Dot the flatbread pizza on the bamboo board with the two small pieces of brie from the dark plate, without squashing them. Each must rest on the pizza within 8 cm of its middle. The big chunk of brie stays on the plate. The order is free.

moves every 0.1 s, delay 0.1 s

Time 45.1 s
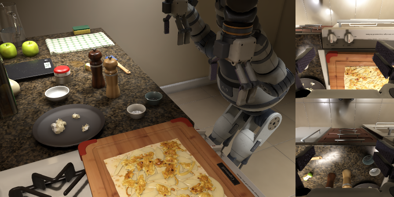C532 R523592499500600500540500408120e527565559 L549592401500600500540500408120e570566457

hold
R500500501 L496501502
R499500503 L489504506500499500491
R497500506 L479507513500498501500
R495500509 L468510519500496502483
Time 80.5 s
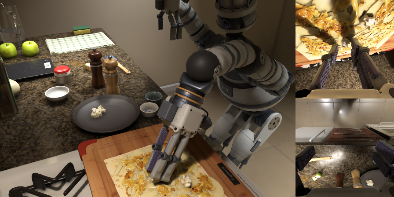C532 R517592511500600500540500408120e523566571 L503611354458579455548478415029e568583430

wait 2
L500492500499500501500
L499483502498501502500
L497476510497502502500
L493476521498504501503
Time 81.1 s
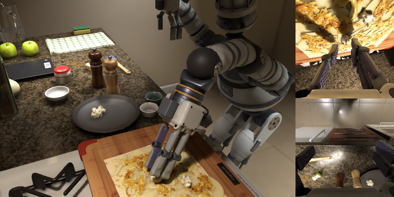C532 R517592511500600500540500408120e523566571 L503608354457578455548477415029e569583430

L487484537500508499500
L482493550502512496504
L479500556503513494500e492487530
L479501557504513494506
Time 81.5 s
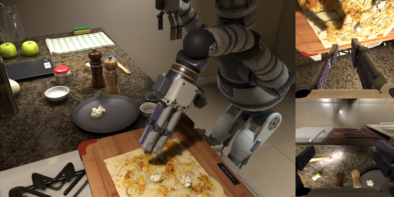C532 R517592511500600500540500408120e523566570 L498601367453578458539476411029e569575439

L479501558505513494500
L479501558505514494500
L479502557505514494500
L479503557505514493503
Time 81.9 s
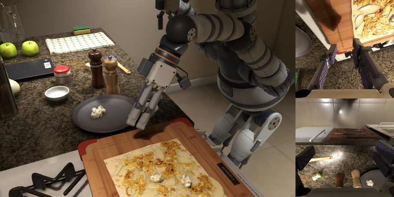C532 R517592511500600500540500408120e523566570 L490601390454584470521478405035e566572449

L480508556505514493500
L480514554505515493500
L481524550505512492500
L483533546505510492500
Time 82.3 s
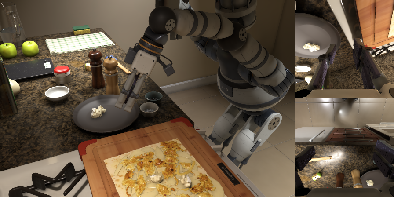C532 R517592511500600500540500408120e523566571 L482604412457589484501482402038e561575454

L485541540505508492500
L487542533505508492500
L491539523504506494500
L495533514502503497500
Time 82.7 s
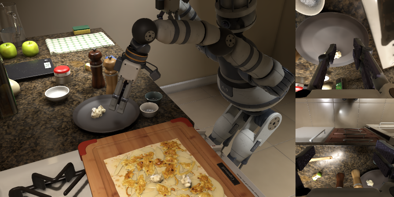C532 R517592511500600500540500408120e523566571 L475618428466594494487489401038e555582458

L498524507501501499500
L500516502
L500508500
L500504500
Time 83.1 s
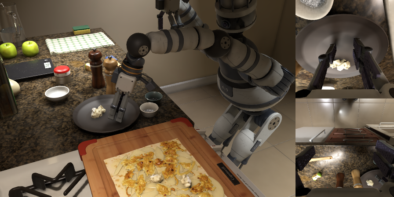C532 R517592511500600500540500408120e523566571 L474629432469595497484491402038e553583460

L496504498500497500500
L491504496499494501500
L484504494499491504500
L480504493499488505500
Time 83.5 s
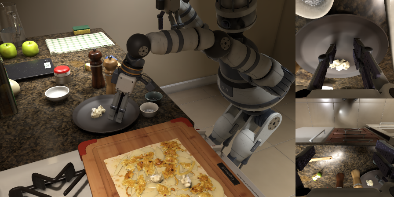C532 R518592511500600500540500408120e523566571 L473629431468595496488491401038e553584460

L478504492498486507500
L478504492497486509500
L478503492496487510500
L478503492496487510500
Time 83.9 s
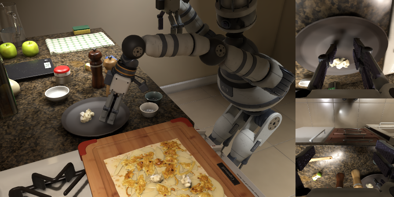C532 R518592511500600500540500408120e523566571 L466629429461591488505489401037e550589459

L478504492495488510500
L480504493495488510500
L481504494494488510500
L482504494494489509500
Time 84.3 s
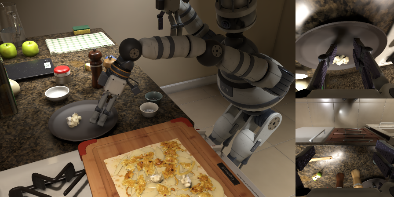C532 R517592511500600500540500408120e523566571 L458628426452584475523485404037e548591462

L485504495495491507500
L490504497497494505500
L494504498498497503500
hold
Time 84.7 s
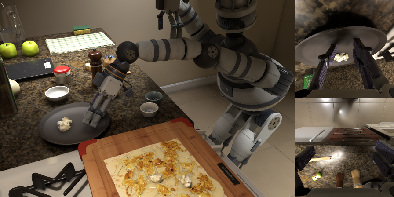C532 R517592511500600500540500408120e523566571 L452628425447577464537482409037e546595465

hold
hold
L500496499
L502487500500500501500
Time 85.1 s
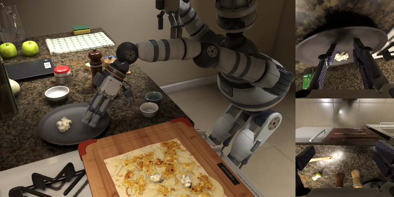C532 R517592511500600500540500408120e523566571 L452628425447576463538482409037e546595466

L507472501499500502500
L515462503500500502517e512474515
L527463500503499497500
L538468497507498491533
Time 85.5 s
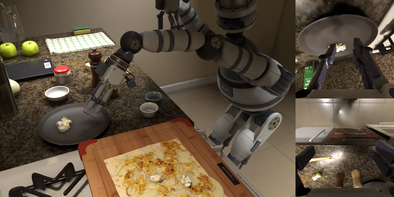C532 R517592511500600500540500408120e523566571 L456617425445575463538483409038e549589468

L546473494509498487500
L550474493510499486540
L549477494510499486522
L544479494509499487508
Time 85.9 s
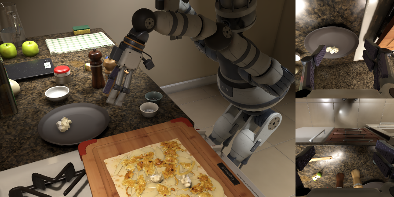C532 R517592511500600500540500408120e523566571 L473606423458586471537488408084e555579466

L534485495507499490500
L525489496505499493500
L514495498
hold
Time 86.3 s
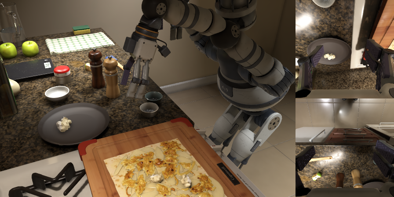C532 R517592511500600500540500408120e523566571 L485600422469592479537491408090e559576461

L501501500
L500501500500500499500
hold
hold
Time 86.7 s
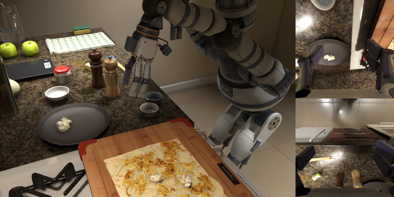C532 R517592511500600500540500408120e523566571 L486600422470593479537491408090e559576460

hold
hold
hold
hold
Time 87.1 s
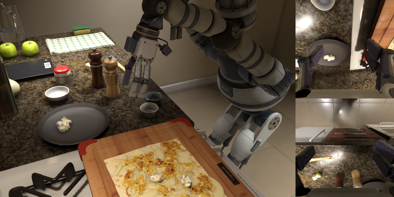C532 R517592511500600500540500408120e523566571 L486600422470593479537491408090e559576459

hold
hold
hold
hold
